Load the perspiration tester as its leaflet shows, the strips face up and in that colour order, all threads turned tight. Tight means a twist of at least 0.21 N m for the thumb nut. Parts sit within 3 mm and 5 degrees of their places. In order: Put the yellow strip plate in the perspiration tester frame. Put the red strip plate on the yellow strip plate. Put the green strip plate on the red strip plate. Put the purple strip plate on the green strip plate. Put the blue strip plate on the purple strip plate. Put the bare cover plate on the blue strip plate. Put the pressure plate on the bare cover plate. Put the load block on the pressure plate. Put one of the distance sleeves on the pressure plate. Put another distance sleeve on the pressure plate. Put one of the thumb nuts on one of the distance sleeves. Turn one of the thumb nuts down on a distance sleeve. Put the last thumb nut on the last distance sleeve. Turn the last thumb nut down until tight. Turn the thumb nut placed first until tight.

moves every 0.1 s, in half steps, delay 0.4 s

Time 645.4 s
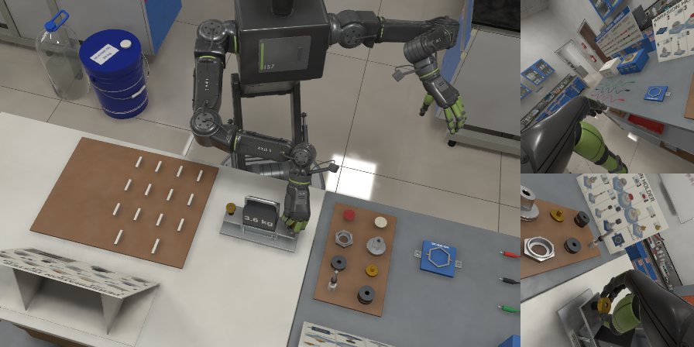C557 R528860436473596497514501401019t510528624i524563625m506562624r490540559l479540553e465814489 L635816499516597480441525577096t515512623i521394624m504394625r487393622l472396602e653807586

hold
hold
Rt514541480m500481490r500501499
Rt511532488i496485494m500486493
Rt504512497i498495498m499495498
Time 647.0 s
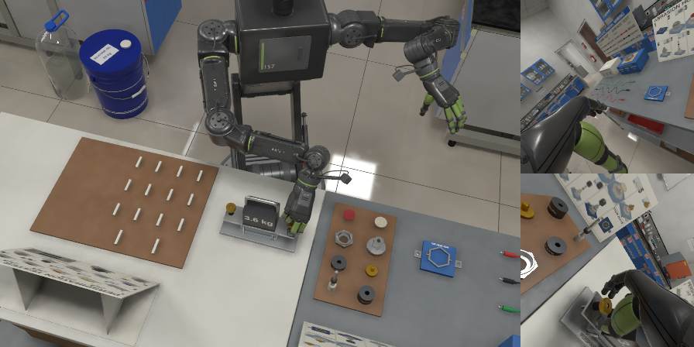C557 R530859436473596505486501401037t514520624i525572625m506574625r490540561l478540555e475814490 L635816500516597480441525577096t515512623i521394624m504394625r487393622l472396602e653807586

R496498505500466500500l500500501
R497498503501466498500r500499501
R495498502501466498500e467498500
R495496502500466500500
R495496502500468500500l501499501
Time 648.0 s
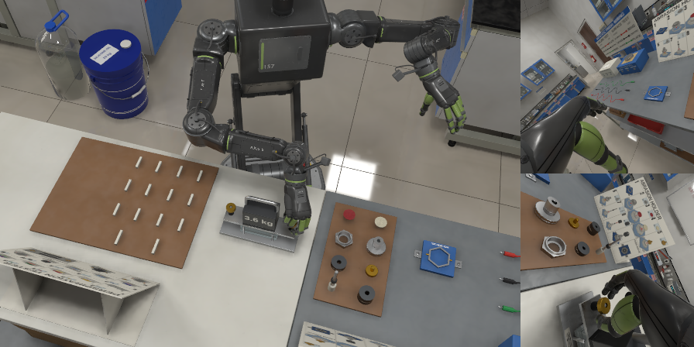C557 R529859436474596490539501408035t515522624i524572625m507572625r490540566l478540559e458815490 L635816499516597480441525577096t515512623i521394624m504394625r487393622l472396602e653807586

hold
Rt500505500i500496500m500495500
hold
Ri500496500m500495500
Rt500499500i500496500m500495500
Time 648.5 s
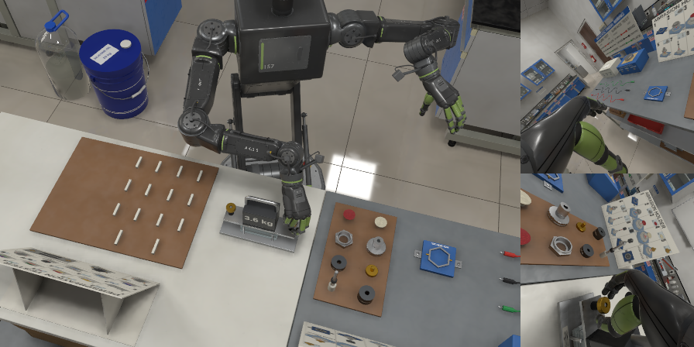C557 R528859436476596488547501412035t515522624i524572625m507572625r490540566l479539559e456815490 L635816499516597480441525577096t515512623i521394624m504394625r487393622l472396602e653807586

Ri500496500m500495500
Ri500496500m500495500
Ri500501500m500495500
Rt502515496i499494498m499494497r500500499l500500499
Rt503531490i498486495m499487493r500500497l500500497
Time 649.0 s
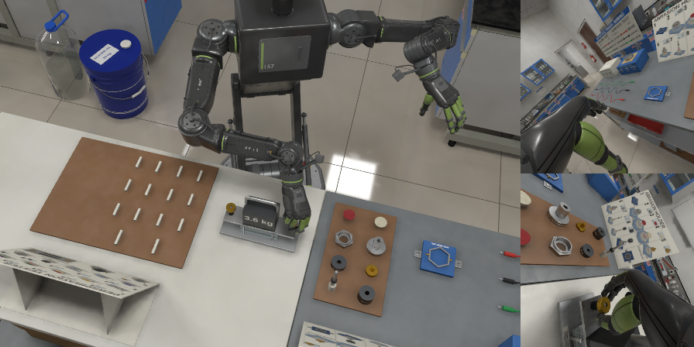C557 R528859436476596488546501411026t515524624i524567625m506565625r490540566l479539559e456815490 L635816500516597480441525577096t515512623i521394624m504394625r487393622l472396602e653807586

Rt503532488i498484495m499486492l501500497
R497496501500502500500t503527491i498486496m500487494r500500497
R499496502500514500500t503528490m500486493r500500497l501501498
R500498500500526500500i497485495l501501498
R502498501500532500500t504530489r500500497l500500498
R501498503500534500500t505532488i497485495m498485493r500500497l500500498e535492496
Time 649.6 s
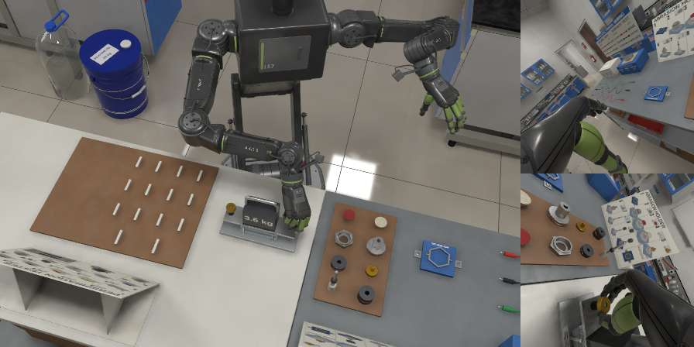C557 R528859436476596488546501411021t515527624i524564625m506562625r490540563l479539557e455815490 L635816499516597480441525577096t515512623i521394624m504394625r487393622l472396602e653807586

R501498503500534500500t508536485i497484494m498482492l500500498
R501496503500534500500t510539482i497482493m498480490r500501497l500501498
R501496503500534500500
R501496503500534500500t512539482l500501499
R503496503500534500500r499501499l500501499
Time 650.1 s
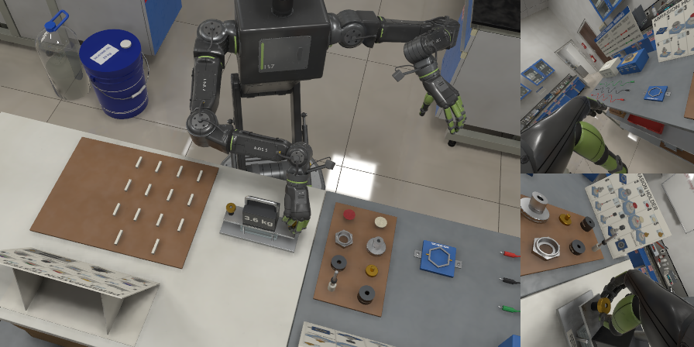C557 R529860436474596494523501403020t510527624i523563625m507563625r490540559l479540554e462815490 L635816499516597480441525577096t515512623i521394624m504394625r487393622l472396602e653807586

R505496502502532501500
R505496504502520501500t514539482r500502499
R505496504500508500500
hold
hold
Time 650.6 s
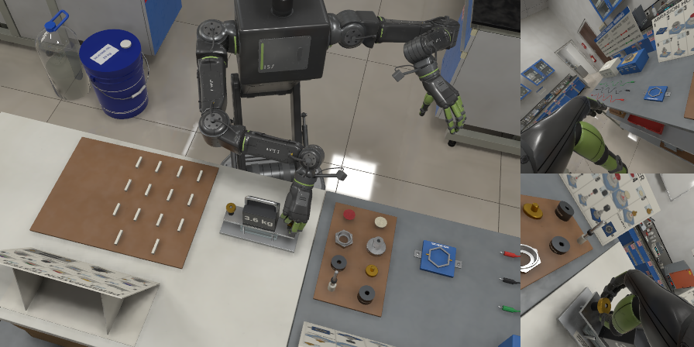C557 R529860436473596502492500400020t509527624i523562624m508563625r490541557l478541551e471814490 L635816499516597480441525577096t515512623i521394624m504394625r487393622l472396602e653807586

Rt508522493i499491497m498489495
Rt499500500i500499500m500499500
Rt500498500i500502500m500502500
Rt501496500i500504500m501503500
Rt503493500i500509500m500508499r500499502l500499501
Rt505494500i500509500m499507499r500497503l501497503
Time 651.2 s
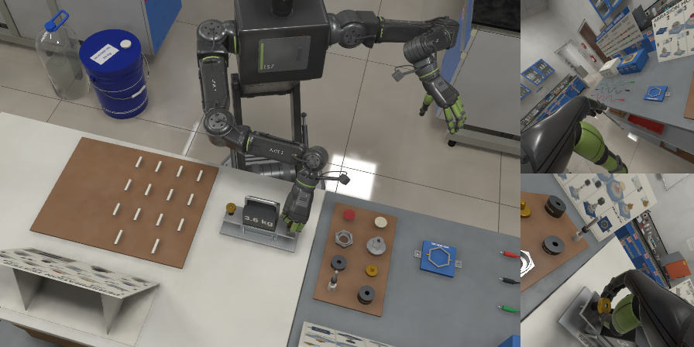C557 R529859436473596504486500401020t510527624i523563625m508563625r490543556l478541551e474814490 L635816499516597480441525577096t515512623i521394624m504394625r487393622l472396602e653807586

Rt504498500i500504500m498506499r500498506l500498505
Rm499501500r500499504l500499503
R495498502500492500500t502502501r500500503l500500502
R495498502500480500500i500500501m500498501r500500502l501500502
R495498502500470500500
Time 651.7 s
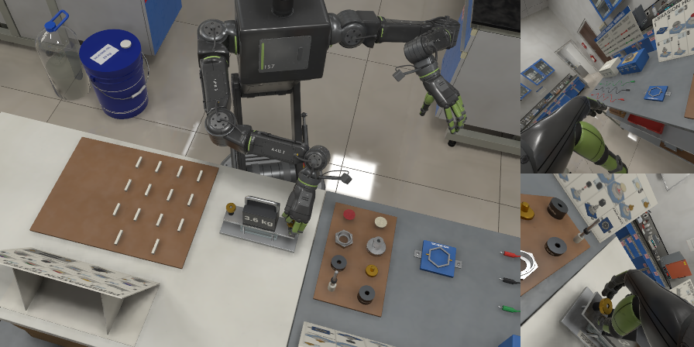C557 R530859436473596504486501401036t511520624i523572625m508572625r490541558l478540552e475814490 L635816500516597480441525577096t515512623i521394624m504394625r487393622l472396602e653807586

R496498505500466500500r500500502
R496498505500466500500r500500502l500500502
R497498503500466500500
R495498502501466498500r500500502e465496500
R495498502501466498500l500500501
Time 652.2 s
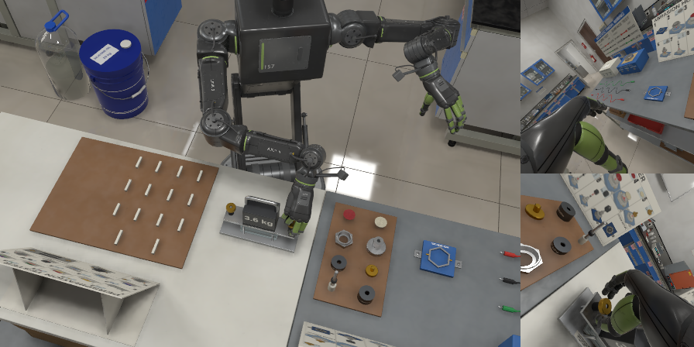C557 R529859436472596501499501400036t515521625i523572626m507572625r490540563l479539557e470815490 L635816500516597480441525577096t515512623i521394624m504394625r487393622l472396602e653807586

R495498502498468499500
R495498502498468499500
R495498502500474500500
R497498503501486498500
hold
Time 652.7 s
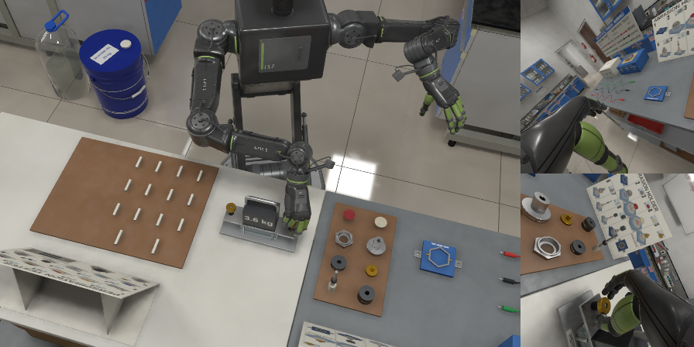C557 R529859436473596493530501405036t515521625i523572626m507572626r491540566l479539559e461814490 L635816499516597480441525577096t515512623i521394624m504394625r487393622l472396602e653807586

R499496502
hold
hold
Rt500506500i500494500m499494500
hold
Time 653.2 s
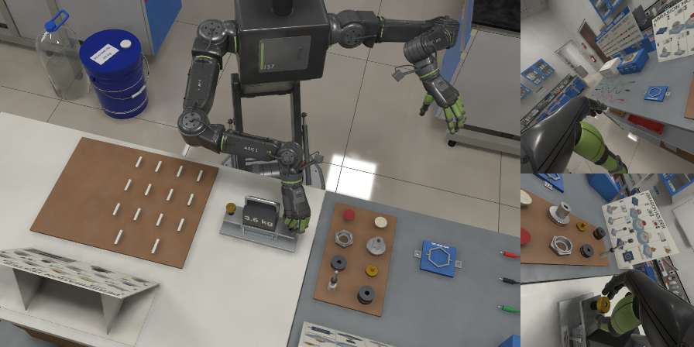C557 R528860436476596488547501412036t515521625i523572626m507572626r491540566l479539559e455815490 L635816499516597480441525577096t515512623i521394624m504394625r487393622l472396602e653807586

Rt500507500i500493500m500494500
Rt500501500i500494500m500494500
Rm500494500
Rt500504499i500497499m500499499
Rt502520495i499491497m500494497r500500499l500500499
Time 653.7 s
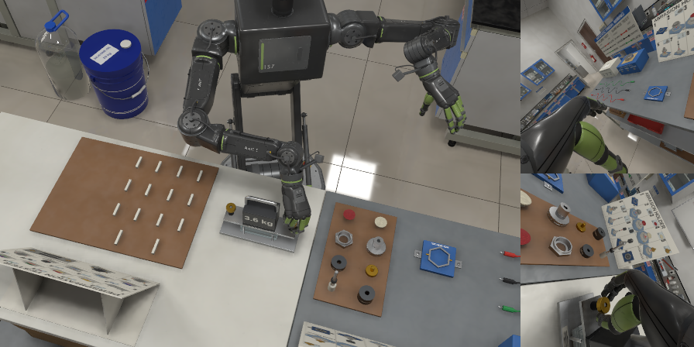C557 R528859436476596488547501412026t515525625i523567626m506566626r491540566l479539559e455815490 L635816500516597480441525577096t515512623i521394624m504394625r487393622l472396602e653807586

Rt504535487i498484494m499487493r500500497l501500497
R497498501500502500500t506544479i497478491m499481490
R499498502500514500500m499482491r500500497l501501497
R502498501500526500500i496477491r500500497l501500497
R504498502500534500500t506541480l500500498
R504498502500534500500r499500497l500500498
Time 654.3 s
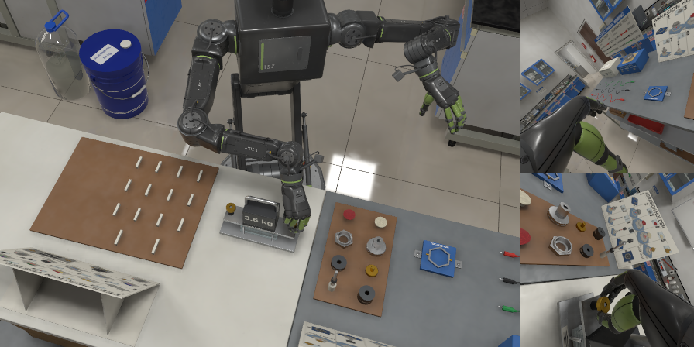C557 R528859436476596488547501412020t515528625i524565626m506562625r491540564l479539558e455815490 L635816499516597480441525577096t515512623i521394624m504394625r487393622l472396602e653807586

R504496500500534500500
R504496502500534500500t512541480r500501497l500501498e541488497
R504496502500536500500
R504496502502536501500t516542480m500483492r500501498l500501498
R504496502502536501500
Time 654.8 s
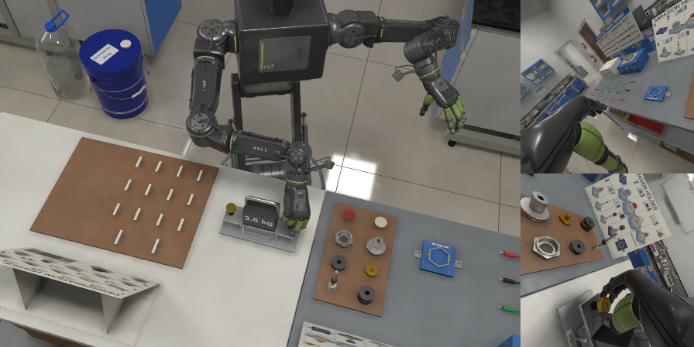C557 R528860436474596494523501403018t509529624i525563625m505561624r490540560l479539554e461815490 L635816499516597480441525577096t515512623i521394624m504394625r487393622l472396602e653807586

R505496502499532502500
R505496502500520500500t517542479i495479491r500501499l500501499
hold
Rt518542479r500501499
hold
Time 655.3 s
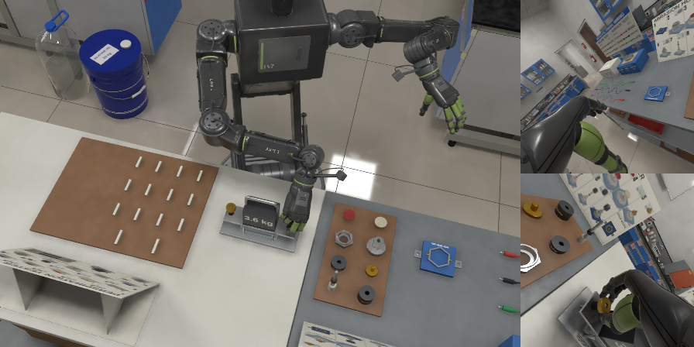C557 R528860436473596503492500400017t508529624i525562625m505561624r490541557l479541551e471814490 L635816499516597480441525577096t515512623i521394624m504394625r487393622l472396602e653807586

Rt515533487i496483494m500487494r499501500
Rt505512497i498494498m500495498r500501500
Rt499499500i500501500m500501500r500499500
Rt500497500i500503500m500503500r500499500
Rt501496500i500505500m500505500
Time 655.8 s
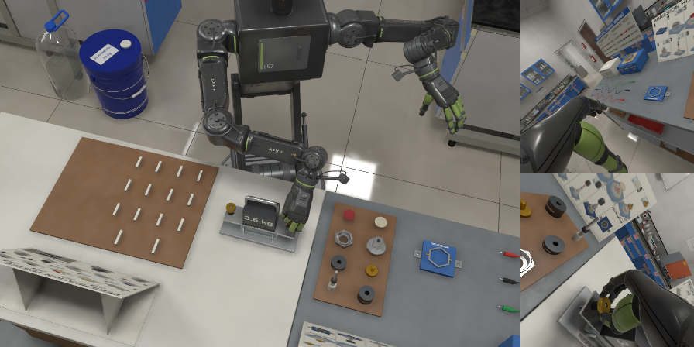C557 R528860436473596504486500401018t508528624i525562625m505561624r490542556l478542551e474814490 L635816499516597480441525577096t515512623i521394624m504394625r487393622l472396602e653807586

Rt505492500i499510500m500510500r500499504l500499503
Rt506494500i499507500m501510500
Rt505498500i499504500m501506500r500499507l501498506
R496498500500498500500t503502500m501500500l500499503
R495498502500488500500t502502500m500497500r500500504
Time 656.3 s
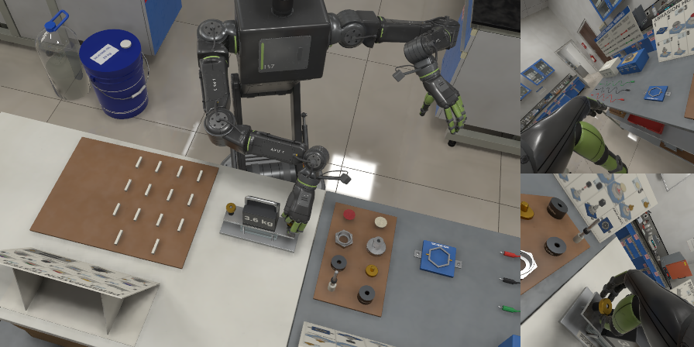C557 R530859436473596504486500401028t508524624i525566625m505567625r490541556l478542551e474814490 L635816499516597480441525577096t515512623i521394624m504394625r487393622l472396602e653807586

R496498505500474500500r500500502l500500502
R496498505500468500500t501501500r500500502
R496498505500466500500
R497498503500466500500l501500502
R495498502500466500500
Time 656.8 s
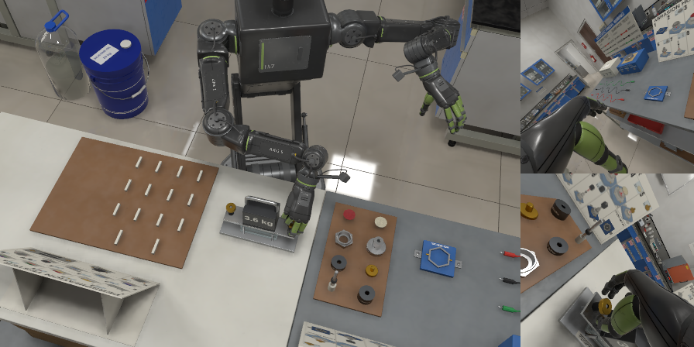C557 R529859436473596503492501400036t514521624i524572625m506573625r490540564l478540556e473814490 L635816500516597480441525577096t515512623i521394624m504394625r487393622l472396602e653807586

R495498502500466500500
R495498502501466498500
R495498502499466497500
R495496502498470499500e471494502
R497496503500482500500
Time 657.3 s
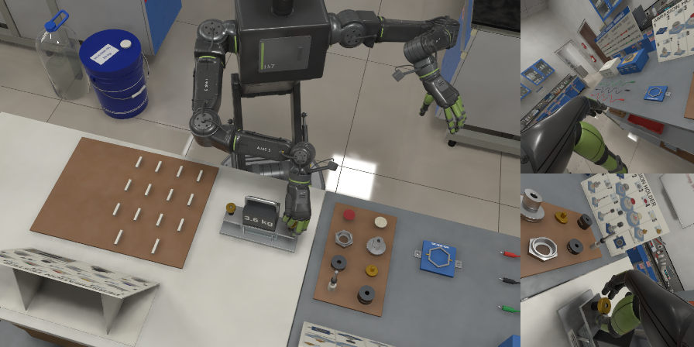C557 R529859436473596494524501403035t515521624i524572625m506572625r490540566l479539559e464815490 L635816499516597480441525577096t515512623i521394624m504394625r487393622l472396602e653807586

hold
hold
hold
Rt500505500i500495500m500495500
hold
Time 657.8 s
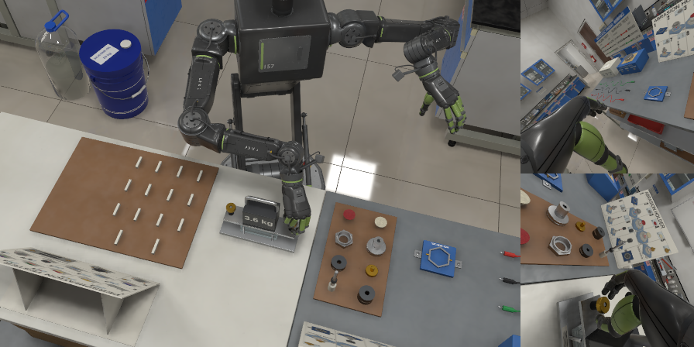C557 R528859436475596488547501412035t515522624i524572625m506572625r490540566l479539559e456814490 L635816499516597480441525577096t515512623i521394624m504394625r487393622l472396602e653807586

R497498501m500495500
Rt500499500i500495500m500495500
Rm500495500
Ri500495500m500495500
Ri499501500m500495500
Rt500502500i499499500m500499500
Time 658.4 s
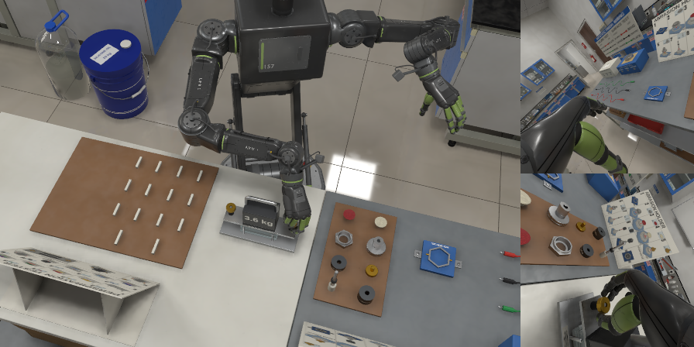C557 R528859436475596488546501411027t515525624i524567625m506567625r490540566l479539559e456814490 L635816500516597480441525577096t515512623i521394624m504394625r487393622l472396602e653807586

Rt502518496i498492498m500494497r500500499l500500499
Rt503530491i498485495m500488494r500500497l500500497
R497498503500506500500t503529489i498484494m500487493
R499498502500520500500t503529489i498483494m499485493r500500497l501500497
R502498501500530500500r500500497l501501498
R502498501500534500500t503529490r500500497l501501498
R501498503500534500500t506533487i497483494m500484492r500500497l500500498
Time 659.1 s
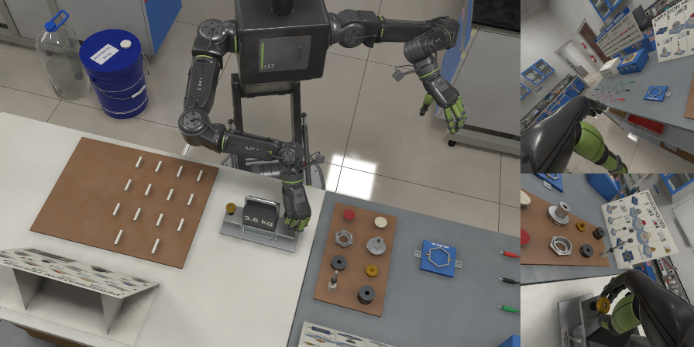C557 R528859436475596488546501411021t515527624i524564625m506562625r490540564l479539557e456814490 L635816500516597480441525577096t515512623i521394624m504394625r487393622l472396602e653807586

R501498503500534500500t508537484i496482493m500482491r500500497l500500498
R501498503500534500500t511540482i496480492m499480490l500500498
R501496503500534500500m498479490r500501498l500501498
R501496503500534500500t514540482
R503496503500534500500
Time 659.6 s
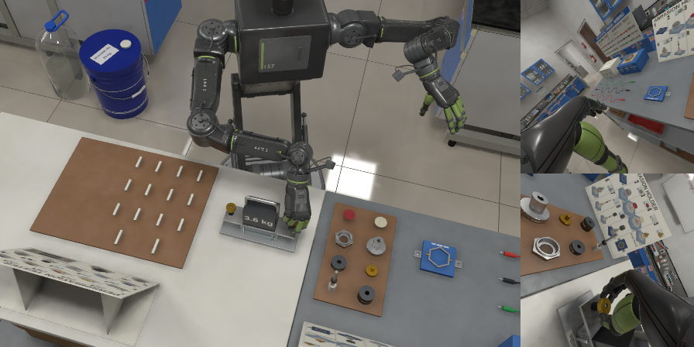C557 R529859436473596494523501403020t510527624i525562625m506562625r490540560l479540554e463815490 L635816499516597480441525577096t515512623i521394624m504394625r487393622l472396602e653807586

R505496504502528501500t515540482r499501499l500501499
hold
Rt517540481i494481492r499501499
hold
hold
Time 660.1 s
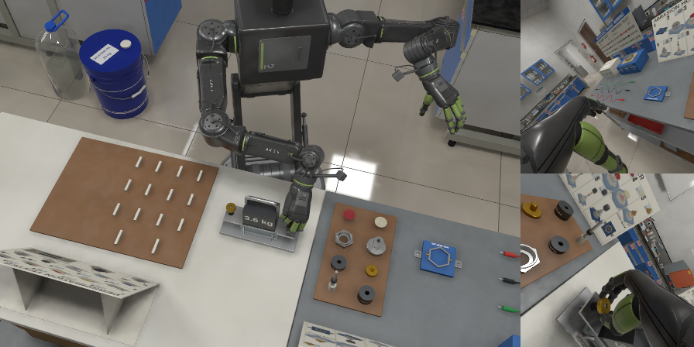C557 R528860436473596502492500400018t508527623i527561625m506560625r491541557l479541552e472815490 L635816499516597480441525577096t515512623i521394624m504394625r487393622l472396602e653807586

Rt510522494i496490497m499490496
Rt499500500i501500500m500499500
R507496503t500498500i501502500m500502500
Rt501496500i501504500m501503500
Rt504492500i500510500m500509499r500500502l500499501
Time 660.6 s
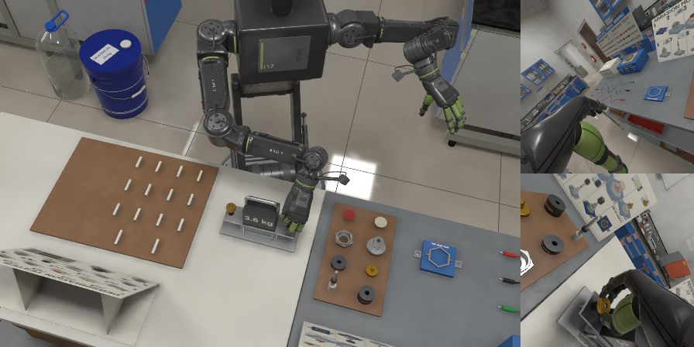C557 R528860436472596504486500401017t508528623i526561625m506560625r490542556l478542551e474815490 L635816499516597480441525577096t515512623i521394624m504394625r487393622l472396602e653807586

Rt507493500i498509500m500509499r501497503l500500503
Rt506497501m500508499r500499506l500499504
Rt504501500i498501500m500503500l501497504
R495498502500492500500t502503500i499500500m500499500r500500503l501498505
R496498505500480500500r500500502e477492496
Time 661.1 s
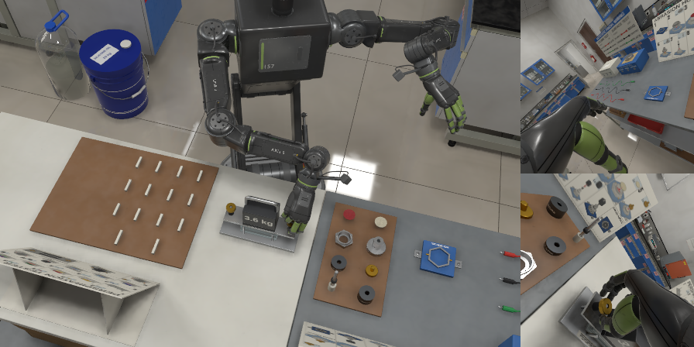C557 R530859436473596505486501401032t509521624i527569625m506569625r490541557l478541552e475815490 L635816500516597480441525577096t515512623i521394624m504394625r487393622l472396602e653807586

R496498505500470500500i499500500r500500502
R497496503498466499500r500500502l500500502
R495498502498466499500r500500502
R494498504501466498500
R494498504501466498500
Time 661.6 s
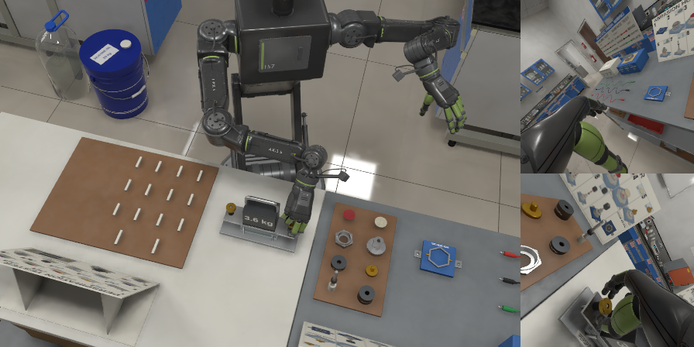C557 R529859436472596502496501400035t514521624i524572625m506572625r490540563l479539558e473814490 L635816500516597480441525577096t515512623i521394624m504394625r487393622l472396602e653807586

R495498502500466500500
R497498503500466500500
R497498503501468498500
R495498502500476500500
R497498503500488500500
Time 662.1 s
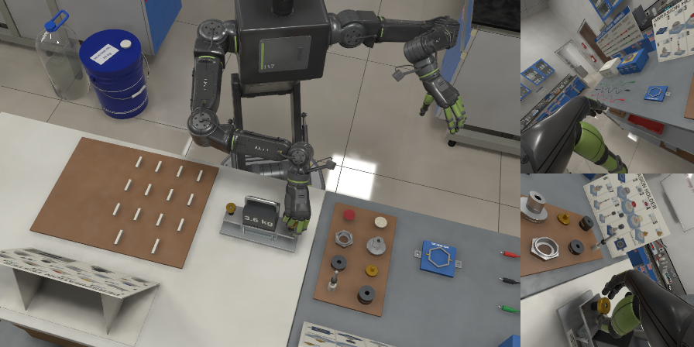C557 R529859436474596493527500404035t514522624i524572625m506572625r490540566l479539560e462814490 L635816499516597480441525577096t515512623i521394624m504394625r487393622l472396602e653807586

hold
hold
R497496501t501504500i500496500m500496500
hold
Ri500496500m500496500
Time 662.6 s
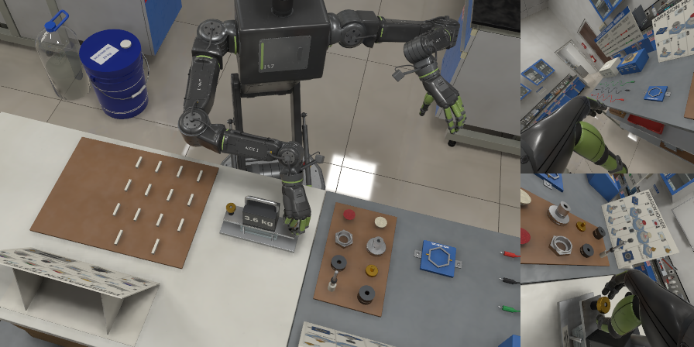C557 R528859436475596488547501412035t514522624i524572625m506572625r490540566l479539560e456815490 L635816499516597480441525577096t515512623i521394624m504394625r487393622l472396602e653807586

Rt500500501i500496500m500496500
Rt500498500i500496500m500496500
Rt500498500i500496500m500496500
Ri500501500m500496500
Rm500496500
Rm500496500
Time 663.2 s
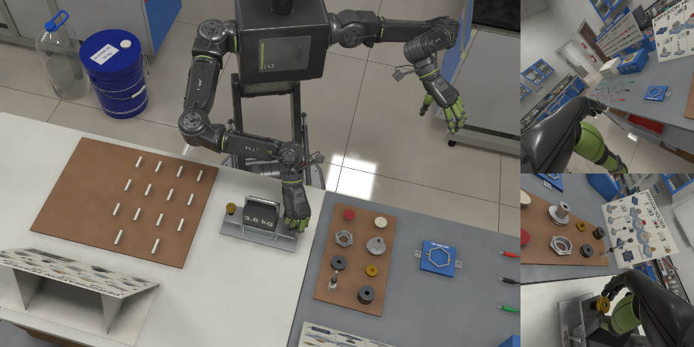C557 R528859436475596488546501411028t515524624i524567625m506567625r490540566l479539560e456815490 L635816500516597480441525577096t515512623i521394624m504394625r487393622l472396602e653807586

Rt501515497i499492498m500494497r500500499l500500499
Rt503530491i498484496m499487494r500500497l501500497
Rt504534487i498482494m499485492
R499498502500506500500t503527491i498486496m499488494r500500497l501501497
R501498503500520500500t504527490i498485495m500487494r500500497l501500497
R502498501500530500500t505531488i497482494m500485493l500500498
R502498501500534500500t507535485i497481493m500483492r500500497l500500498
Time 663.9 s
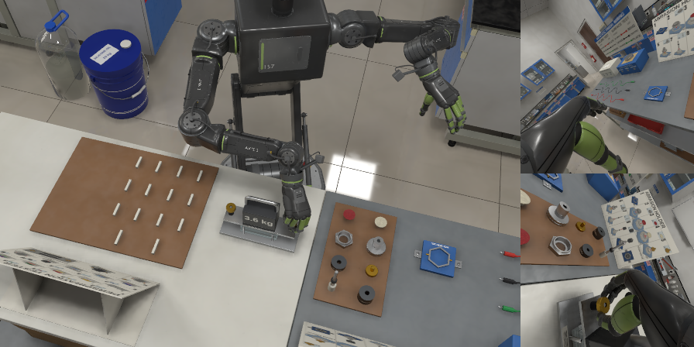C557 R528859436475596488546501411022t515526624i524564625m506562625r490540564l479539559e456815490 L635816499516597480441525577096t515512623i521394624m504394625r487393622l472396602e653807586

R502498501500534500500t508539482i496480492m499481490l500500498
R501498503500534500500m499481491r500501497l500501498e537490497
R501498503500536500500t511539482i497481493l500501498
R499496502500536500500l500501498
R501498503500534500500
